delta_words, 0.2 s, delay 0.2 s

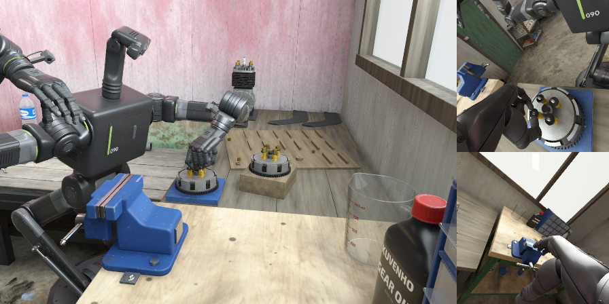R -368 238 820, 30 94 -17, 82 -35 -46, 96, tips 15 -12 123, 21 106 124, 4 106 125, -13 107 122, -28 104 102. L -73 453 1069, 0 100 0, 80 0 60, 7, tips 18 -31 107, 18 -61 108, 7 -45 64, -10 -42 57, -22 -41 52. Base. Camera 541, 1 34 94, 100 -2 0

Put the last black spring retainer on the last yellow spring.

R right 0 L down 3 away 1 close 3t499499499i500503499m500500500r500501500l501501501
